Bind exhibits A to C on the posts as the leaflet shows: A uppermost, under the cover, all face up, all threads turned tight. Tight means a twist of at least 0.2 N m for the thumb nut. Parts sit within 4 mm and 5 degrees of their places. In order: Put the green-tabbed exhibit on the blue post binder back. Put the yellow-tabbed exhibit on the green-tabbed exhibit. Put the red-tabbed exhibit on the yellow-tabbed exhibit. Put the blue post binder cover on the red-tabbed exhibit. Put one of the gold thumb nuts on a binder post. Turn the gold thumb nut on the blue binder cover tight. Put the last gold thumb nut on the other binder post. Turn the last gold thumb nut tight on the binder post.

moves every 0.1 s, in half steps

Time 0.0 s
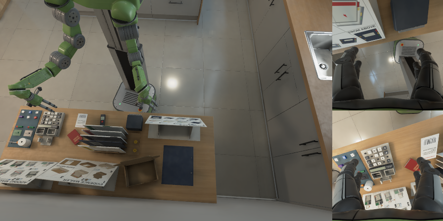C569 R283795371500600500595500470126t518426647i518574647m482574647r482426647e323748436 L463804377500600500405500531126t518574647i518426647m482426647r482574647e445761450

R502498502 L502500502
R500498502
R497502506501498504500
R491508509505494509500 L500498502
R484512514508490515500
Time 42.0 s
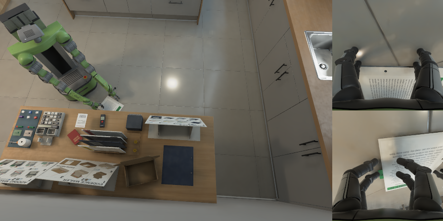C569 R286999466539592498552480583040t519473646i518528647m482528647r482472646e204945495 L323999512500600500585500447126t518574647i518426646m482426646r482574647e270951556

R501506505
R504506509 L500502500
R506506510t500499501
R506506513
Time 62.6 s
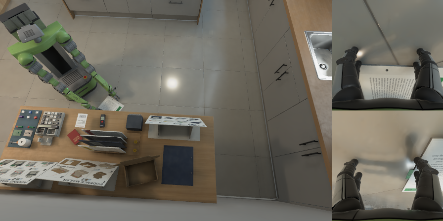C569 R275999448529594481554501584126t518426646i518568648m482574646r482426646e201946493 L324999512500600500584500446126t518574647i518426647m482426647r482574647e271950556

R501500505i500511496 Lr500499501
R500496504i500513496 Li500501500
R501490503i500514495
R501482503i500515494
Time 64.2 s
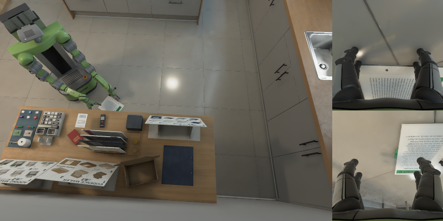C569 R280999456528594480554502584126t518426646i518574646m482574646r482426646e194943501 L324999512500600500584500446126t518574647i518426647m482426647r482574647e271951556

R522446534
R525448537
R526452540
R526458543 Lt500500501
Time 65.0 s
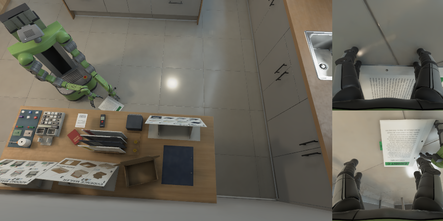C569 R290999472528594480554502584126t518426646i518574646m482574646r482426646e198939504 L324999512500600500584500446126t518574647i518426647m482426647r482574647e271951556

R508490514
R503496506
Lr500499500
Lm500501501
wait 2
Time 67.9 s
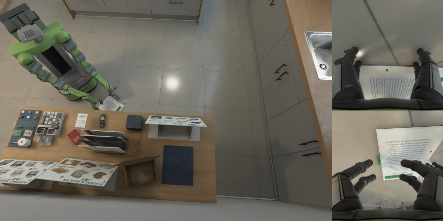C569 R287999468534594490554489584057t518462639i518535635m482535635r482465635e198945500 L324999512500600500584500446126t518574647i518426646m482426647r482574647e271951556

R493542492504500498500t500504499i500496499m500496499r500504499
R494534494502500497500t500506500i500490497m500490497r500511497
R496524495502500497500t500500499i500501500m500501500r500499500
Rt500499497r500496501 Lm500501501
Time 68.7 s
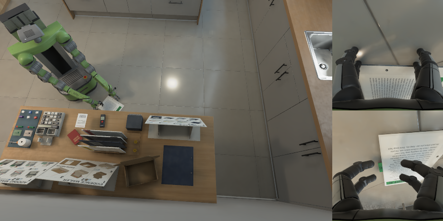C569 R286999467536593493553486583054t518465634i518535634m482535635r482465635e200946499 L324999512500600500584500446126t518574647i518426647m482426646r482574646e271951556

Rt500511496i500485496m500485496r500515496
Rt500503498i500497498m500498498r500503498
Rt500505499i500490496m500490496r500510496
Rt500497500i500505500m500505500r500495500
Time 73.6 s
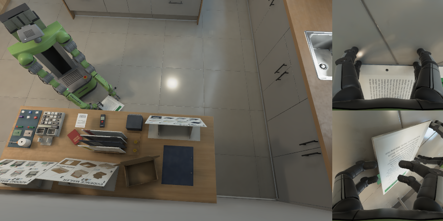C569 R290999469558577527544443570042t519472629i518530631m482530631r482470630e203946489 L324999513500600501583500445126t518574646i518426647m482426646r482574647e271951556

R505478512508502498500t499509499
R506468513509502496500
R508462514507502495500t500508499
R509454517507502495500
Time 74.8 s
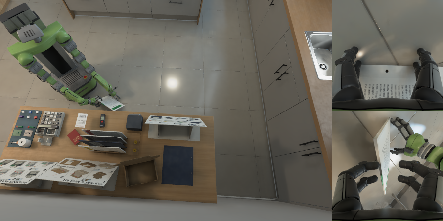C569 R297999479562571533541435564037t518477628i518530631m482530631r482469632e194946497 L324999513500600501584500445126t518574647i518426647m482426647r482574646e271951556

R520466537504500498500t501495504 Lr500499501
R518474533504500498500t501495504
R514480529504500498500t500495504
R511486525504500498500t500494504
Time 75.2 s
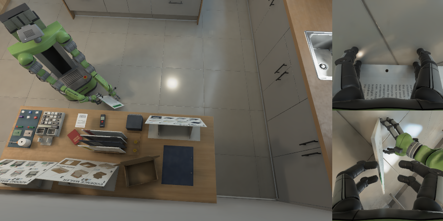C569 R300999485563570534540433563041t519473630i518530631m482530631r482470631e194945498 L324999513501600501584500445126t519574647i518426647m482426647r482574647e271951556

R507494520504500498500
R504500514t500494504 Lm500500499
hold
hold
R499508506503502499500t499495503 Lr500500501
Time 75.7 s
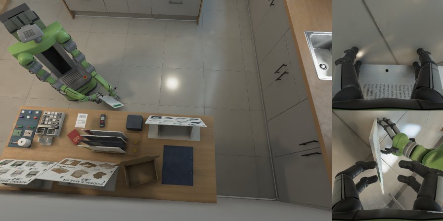C569 R301999486563569535539433563043t519471630i518530631m482530631r482470631e195944499 L324999513501600501584500445126t519574647i518426647m482426646r482574647e271951556

hold
hold
Lt500499500
R501508505503500499500t500496504 Lr500500499
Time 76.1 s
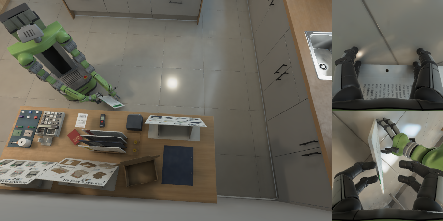C569 R301999486563569535540432562044t518470630i518530631m482530631r482470631e194944499 L324999513501600501584500445126t519574647i518426647m482426646r482574648e270951556

R504508505509502505500 Lt500500499
R506508506515506511500 Lm500500501r500500499
R509508505520506518500t501496504
R509510505524504523500 Lt500500501
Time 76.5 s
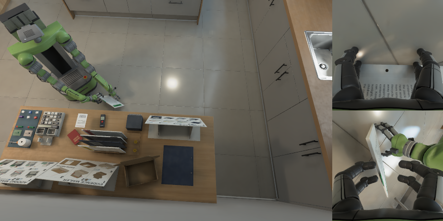C569 R302999486557571541548431553044t518470630i518530631m482530631r482470631e199943496 L324999513500600501584500445126t519574646i518426647m482426647r482574646e271951556

R510512506525498526500 Lt500500501
R509512508522492526500t500496504
R508510509517486523500
R507510511512484519500
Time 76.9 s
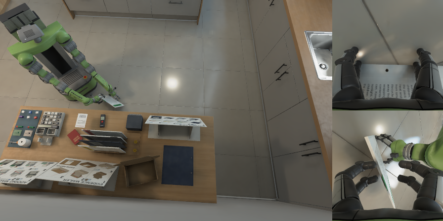C569 R303999486540574555557433548044t519470630i518530631m482530631r482470631e212936489 L324999512500600501584500445126t519574647i518426647m482426647r482574646e271951556

R505508512508482514500
R503508511506482510500
R500506512502480501500 Lm500500499
R499506511500478493500t500495505 Lt500500499
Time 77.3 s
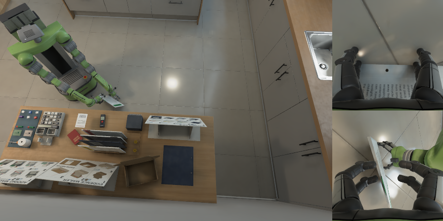C569 R304999488529574561553435554044t519470630i518530631m482530631r482470631e222929483 L324999512500600501584500445126t519574647i518426647m482426647r482574646e271951556

R498504512497478489500
R498504512495480488500 Li500500501
R498504512495484485500
R496506511496486486500t499495504
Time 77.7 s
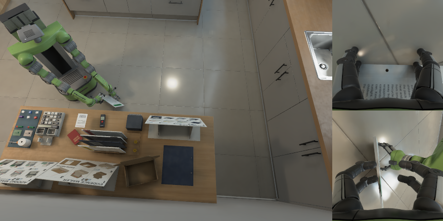C569 R303999489527574562540433563043t519471631i518530631m482530631r482469631e223929483 L324999512500600501584500445126t519574646i518426647m482426646r482574646e271951556

R496506511497488489500 Lt500500501
R497508510497490489500
R497508510500494493500t500494504r500502500 Li500500499m500500501r500500501
R498508508
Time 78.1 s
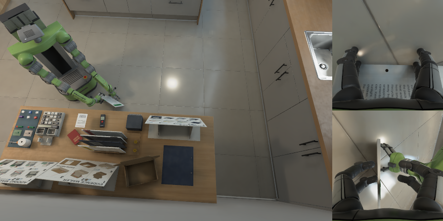C569 R303999490527573563533432566048t518466634i518530631m482530631r482469631e222930484 L324999512500600500584500446126t519574647i518425647m482425646r482574647e271951556

Rt501502498 Lm500501501
Rt501504496 Li500501500
hold
Rt500502498
R500500500 Lr500500499
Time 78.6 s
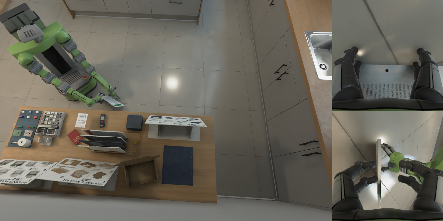C569 R303999490527573563532432566044t519470631i518530631m482530631r482470631e222930484 L324999512500600500584500446126t519574647i518426646m482425647r482574647e270951556

R500504500500504500500 Lm500502500
R500510500500510500500
R499514497500514500500r500502500
R499516495499518495500
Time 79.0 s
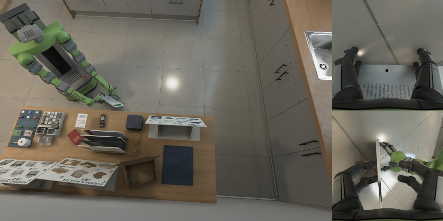C569 R303999490530573561536432563044t519470630i518530631m482530631r482470631e220932485 L324999512500600500584500446126t519574647i518426646m482426646r482574646e271951556

R494514490496522486500 Lm500502501
R489516487495524481500r500501499
R488516484495522476500 Lt499499499
R485518482493520475500r500500499
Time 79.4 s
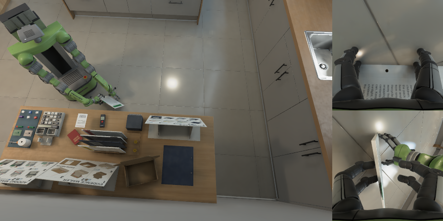C569 R302999487545571554538430560044t519470630i518530631m482530631r482471631e209940490 L324999512500600500584500447126t519574647i518426646m482426646r482574646e271951556

R480518479493520473500 Li500501501
R480518482493518475500 Lr500499501
R485516487495514481500 Lt501500501
R492508491495508488500 Lm500502502
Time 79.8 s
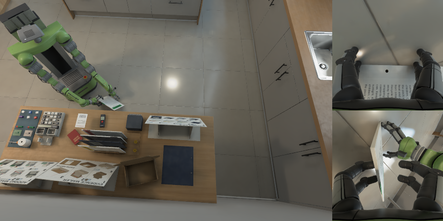C569 R299999483563564544533426559044t519470630i518530631m482530631r482470630e197946495 L324999512500600500584500446126t518573646i518426647m482426646r482574646e271951556

Rr500501500
hold
hold
Rt500500501r500500501 Lt500501500
Rt500494506i500506506m500506506r500494506 Lm500503500
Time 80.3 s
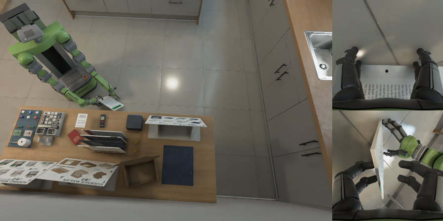C569 R298999482567562541532426559044t519470631i518530631m482530631r482469631e196947495 L324999512500600500584500446126t519574647i518426647m482426647r482574647e271951556

Rt500482514i500520515m500520515r500480515
Rt500467515i500530515m500530515r500471515 Li500501500r500499500
Rt500465509i500532509m500532509r500469509
Rt500477502i500521503m500521503r500481503
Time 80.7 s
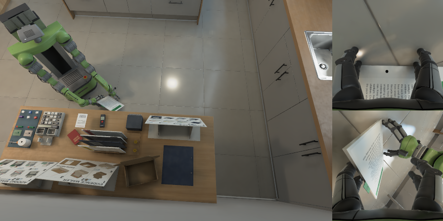C569 R298999482567562541532426559116t519433647i518565647m482565647r482434647e196947495 L324999512500600500584500447126t519574647i518426647m482427647r482574646e271951556

Rt500488499i500514500m500514500r500488500
Rt500495499
Rt500497500r500497500 Lm500501500
Lt500499499
Rt500503501i500497500m500496500r500504500 Lt500499500m500501501
Rt500503501i500491500m500491500r500510500
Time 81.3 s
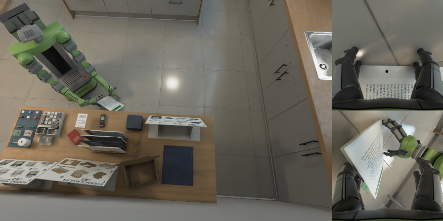C569 R298999482567562541532426559126t519424646i518573647m482573647r482427647e196947495 L324999512500600500584500447126t519574646i518426646m482426646r482574646e271951556

Ri500489500m500489500r500512500
Ri500489499m500490499r500511499
Ri500490499m500490499r500498500
Ri500489500m500489500 Lt499500500
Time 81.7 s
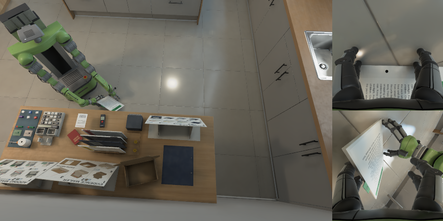C569 R298999482567562541532426559116t519426647i518557646m482557647r482435646e196947495 L324999512500600500585500447126t519574646i518426646m482426647r482574646e271951556

R498498499i500488500m500488500
Ri500488500m500488500
Ri500488500m500488500
Ri500488500m500488500
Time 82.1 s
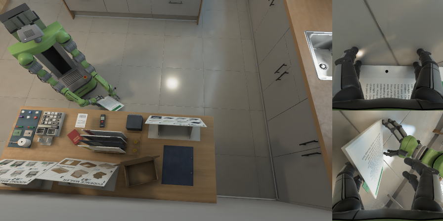C569 R298999482567562541532426559102t519425647i518543647m482543647r482433647e196947495 L324999512500600500585500447126t518574646i518426646m482426647r482574646e271951556

Ri500488500m500488500
Ri500488500m500488500 Lt501499500
Ri500488500m500488500
Ri500488500m500488500 Lm500502500
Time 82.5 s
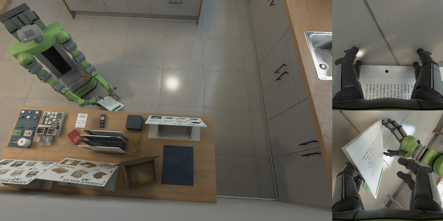C569 R298999482567562541532426559088t519425647i518529647m482529647r482433647e196947495 L324999512500600500585500447126t519574646i518426646m482426647r482574646e271951556

Ri500488500m500488500 Lr500499501
Rt500503500
Rt500522503i500483493m500483493r500524503 Lt500500501m500501500
Rt500537503i500469483m500469483r500547501 Lr500498501
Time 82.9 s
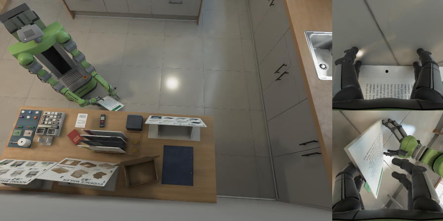C569 R298999482567562541532426559070t519431648i518517645m482517646r482437648e196947495 L324999512500600500584500446126t519574646i518426646m482426646r482574647e271951556

Rt500544500i500463475m500462475r500559494
Rt500530498i500475484m500475484r500545492 Lm500501501
Rt500527492i500474489m500474489r500538480
Rt500531484i500473491m500474491r500544474 Li500502501r500499500
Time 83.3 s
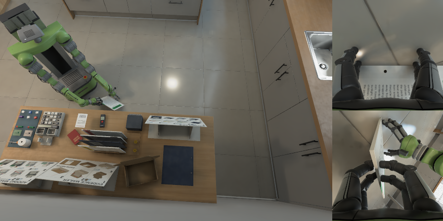C569 R298999482566563541533426559001t519472648i518489631m482489631r482472648e196947495 L324999512500600500585500447126t519574647i518426646m482426646r482574647e270951556

Ri500474488m500474488r500545473
Ri500475482m500475482
Rt500527488i500473477m500474478r500542478 Lt500500499r500499500
Rt500525490i500475479m500476480r500539481
Rt500524491i500477480m500478481r500538482
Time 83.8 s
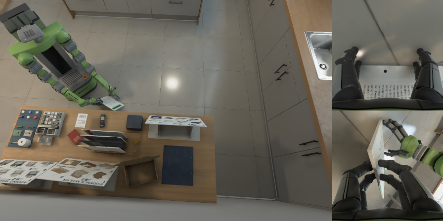C569 R298999482566563540533427560000t519471646i518486637m482485637r482470648e196947495 L324999512500600500585500447126t519574647i518426647m482426647r482574647e271951556

Rt499526490i500477479m500478480r500542479
R501496498t499528488i500475476m500476477r500545477 Lr500499500
Rt500529488i500474474m500475475r500546476
Ri500473473m500474474r500547476
Rt500530488i500472472m500474473r500548475
Ri500472471m500473472
Ri500472470 Lt499500501r500500501
Rm500473471
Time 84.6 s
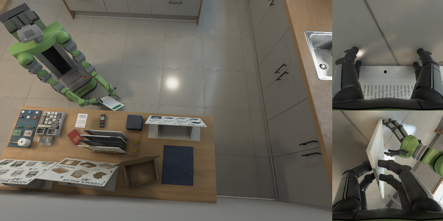C569 R298999482566563540533427560000t519470646i518485637m482484636r482469647e196947495 L324999512500600500585500447126t518574646i518426647m482426647r482574646e271951556

R500496500i500471468
Rm500472469
Li500501500
hold
Ri500471466m500472468r500547476 Lt501500500
R500496500
Rt500530489i500470465m500471467r500547477
hold
Lt500500499i500501501
R498496499i500470463m500471465 Lr500500499
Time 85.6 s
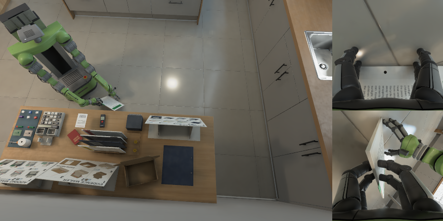C569 R298999481566563540534427560000t519470646i518485636m482484636r482469647e196947495 L324999512500600500585500447126t519574647i518426647m482426647r482574647e270951556

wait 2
Rt500529490i500470462m500471464r500547478
hold
Rm500470463 Lt500500501
Lr500499501
hold
Ri500470462m500470462r500546479 Lm500501501
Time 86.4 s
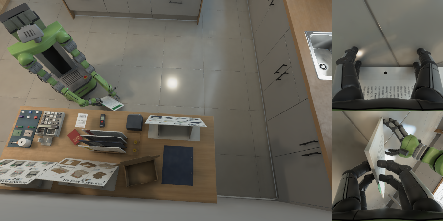C569 R298999481566563540534427560000t519469647i518484635m482484635r482469647e196947495 L324999512500600500585500447126t519574647i518426647m482426647r482574647e271951556

hold
hold
Rr500547478
Lm500501500
Lt500499499i500502500
hold
hold
Li500501500
hold
Lt500500501
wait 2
Li500501501
Lt500501500
hold
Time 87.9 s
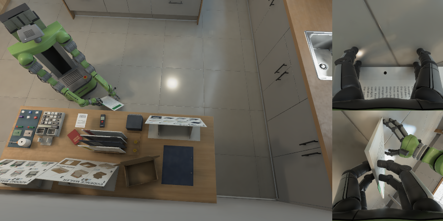C569 R298999481566563540534427560000t519469647i518484635m482484635r482469647e196947495 L324999512500600500585500447126t519574647i518426647m482426646r482574647e271951556

hold
hold
hold
Lm500501500
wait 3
Rt500522494i500476475m500477475r500535488 Lt499500499
Rt500506499i500492494m500492494r500511498
Rt500499500i500501500m500501500r500500501
Rt500499500r500499500 Lt500499500
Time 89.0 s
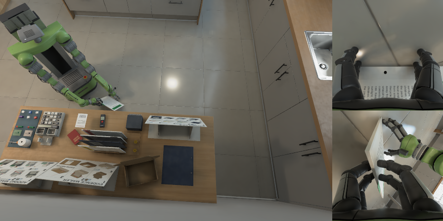C569 R298999481566563541533427559003t519466647i518486636m482485636r482466648e196947495 L324999512500600500585500447126t518574646i518426647m482426646r482574647e271951556

Rt500499500i500502500m500502500
Rt500499500i500502500m500502500r500499500 Lt501500501
Rr500500499 Lm500501501
Rt500500499m500501500
hold
R500498500
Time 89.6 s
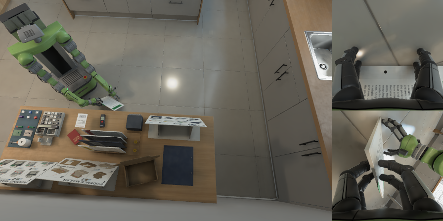C569 R298999481567562541532426559007t519465646i518488636m482487636r482464647e196947495 L324999512500600500585500447126t519574647i518426647m482426647r482574647e271951556

hold
Rt500501500r500502500
Rt500500499i500501500m500501500r500501500
Rt500494500i500519506m500519506r500495499
Rt500486500i500535509m500535509r500489499
Rt499482501i500545509m500545509r500482499 Lm500501500
Rt500483500i500543505m500544505r500478498 Lt500499499
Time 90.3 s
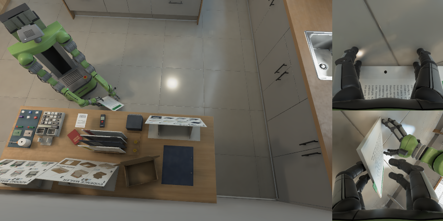C569 R298999481567562541532426559049t519452647i518517645m482516645r482452647e196947495 L324999512500600500585500447126t519574647i518426647m482426647r482574647e271951556

Rt500485500i500535502m500536502r500477497
Rt500490500
Rt500494500r500499501
Rt500497500r500508502 Lt500500501
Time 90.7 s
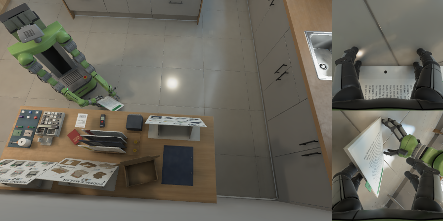C569 R298999481567562541532426559100t519435646i518551647m482551647r482432645e196947495 L324999512500600500585500447126t519573646i518426647m482426646r482574647e271951556

Ri500502500m500502500r500511502
Rt500501500r500509501
Rt500509501i500497500m500496500r500505501
Rt500525501i500475498m500474498r500526501 Lt500501500
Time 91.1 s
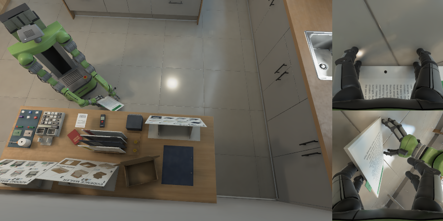C569 R298999481567562541532426559099t519437647i518552647m482552647r482441646e196947495 L324999512500600500585500447126t519574647i518426647m482426646r482574647e271951556

Rt500538498i500455491m500455491r500546496
Rt500539494i500450485m500451485r500554490
Rt500525495i500467489m500468489
Rt500494501i500515506m500515506r500487502 Li500500501
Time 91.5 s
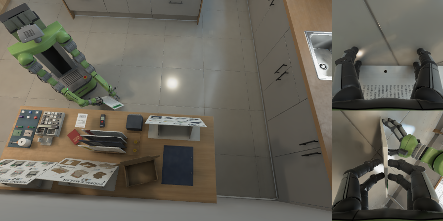C569 R298999481567562541532426559008t519480643i518504637m482505637r482486642e196947495 L324999512500600500585500447126t519574647i518426647m482426646r482574647e271951556

Rt500489504i500530511m500530511r500479505
Ri500531509m500530509r500477505
Ri500513502m500513502r500487501 Li500501500
Ri500502499m500501499r500497500
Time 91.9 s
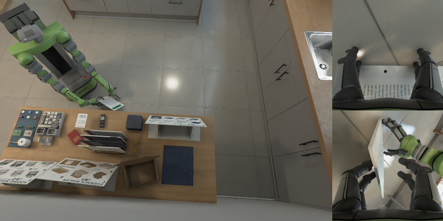C569 R298999481567562541532426559048t519469647i518533648m482533647r482465647e196947495 L324999512500600500585500447126t519574647i518426647m482426646r482574647e271951556

Ri500497499r500504499 L500498500t500500499
Rm500498500r500506500 Lm500501501
Rr500505499 Li500501500
Rr500503500
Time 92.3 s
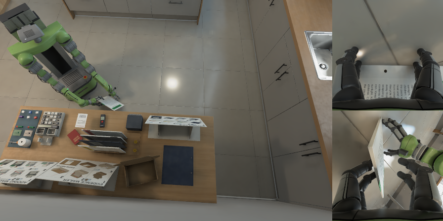C569 R298999481567562541532426559047t519468647i518531647m482531647r482467647e196947495 L324999512500600500585500447126t519574646i518426647m482426647r482574647e271951556

Lt500500501m500500499
Ri500497500m500497500r500501500
Ri500492500m500492500r500500499 Li500500499
Ri500488500m500488500 Lr500500501
Ri500488500m500488500
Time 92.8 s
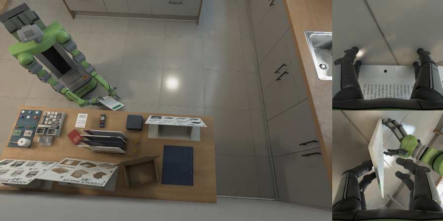C569 R298999481567562541532426559040t519468647i518524647m482525647r482467646e196947495 L324999512500600500585500447126t519574647i518427646m482426646r482574647e271951556

Rt500507499i500493498m500493498r500508499 Li500499500
Rt500521494i500478490m500478490r500528492 Lm500500501r500500499
Rt500532487i500465479m500465479r500543482 Lr500500499
Rt500529485i500466477m500465477r500541478
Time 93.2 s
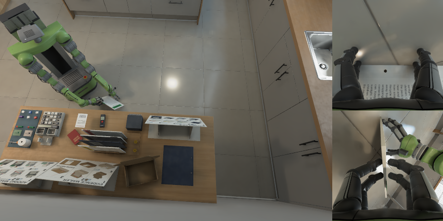C569 R298999481567562541532426559002t519486642i518504639m482504639r482487641e196947495 L324999512500600500585500447126t519574647i518426646m482426647r482574647e270951556

Rt500522489i500472482m500472482r500533481
Rt500523489m500471482
Ri500472482r500532482
Ri500471480m500470480
Rm500470479r500533481
hold
Lm500500499
Rt500523487r500533479
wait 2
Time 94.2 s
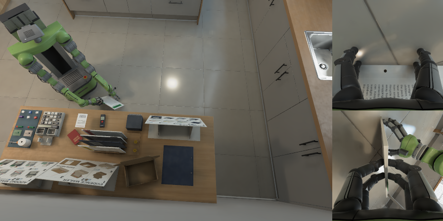C569 R298999481567563541533426559000t519488643i518503640m482503641r482488642e196947495 L324999512500600500585500447126t519574647i518426646m482426646r482574646e271951556

Lm500500501
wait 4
R500494500 L500498500
R500490500 L501494503
R500486500 L502486504r500499501
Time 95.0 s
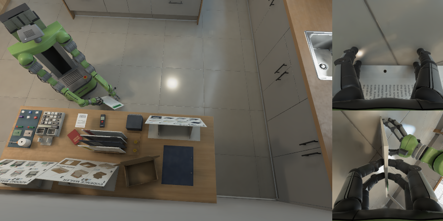C569 R298999481566563541533427559000t519488643i518503640m482503641r482488642e196947495 L324999512500600500585500447126t519574647i518426646m482426647r482574646e270951556

R500480500 L501480505
R500476500 L501478505r500499500
R500476500t500522488i500470479m500469477 L503478506r500500499
R500474500 L506476506
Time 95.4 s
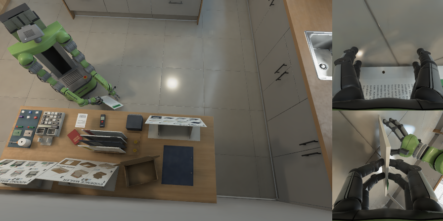C569 R298999481566563541533427559000t519488643i518504641m482504641r482488642e195946496 L324999513500600500585500447126t519574647i518426646m482426647r482573647e269951558

R500466500 L507470508r500501500
R500462500 L507464511
R500458500 L508460514
R500456500 L508458514
